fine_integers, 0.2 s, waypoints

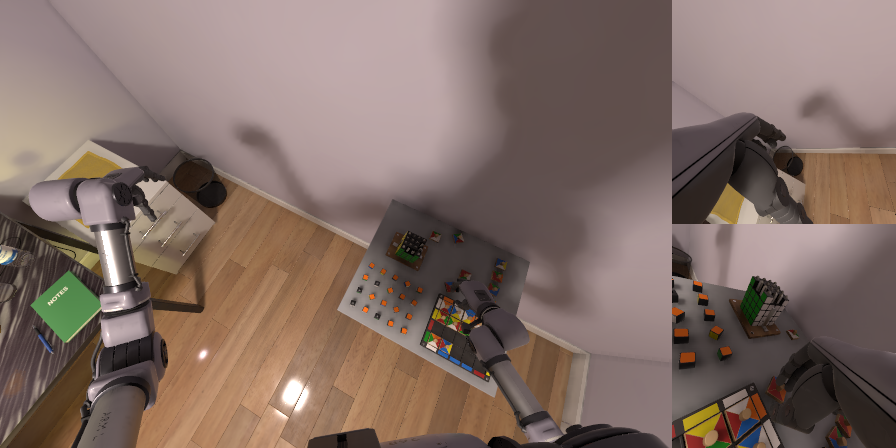R 245 -419 60, 1 0 -100, 100 -8 1, 23, tips 15 28 124, 22 66 125, 5 66 125, -11 40 66, -27 37 59. L 593 425 338, 0 0 -100, -100 0 0, 96, tips 15 12 123, 26 -105 124, 5 -106 125, -16 -106 122, -40 -102 103. Base. Camera 215 -8 946, 36 -5 -93, -14 -99 0
24455,-41933,6015,23035,21345,127,2333,1492,2764,12415,2217,6609,12547,500,6586,12532,-1131,4014,6596,-2700,3740,5918,59262,42462,33794,-22210,22207,5,9600,1502,1198,12309,2592,-10543,12444,500,-10620,12530,-1612,-10636,12167,-3972,-10203,10318,0,0,0

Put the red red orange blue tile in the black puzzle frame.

27199,-43142,5215,20067,24187,-64,2364,1482,2774,12416,2222,6614,12545,500,6592,12529,-1144,4040,6591,-2706,3738,5927,59265,42453,33754,-22213,22211,3,9600,1501,1198,12309,2592,-10543,12444,500,-10620,12530,-1612,-10636,12167,-3973,-10203,10318,0,0,0
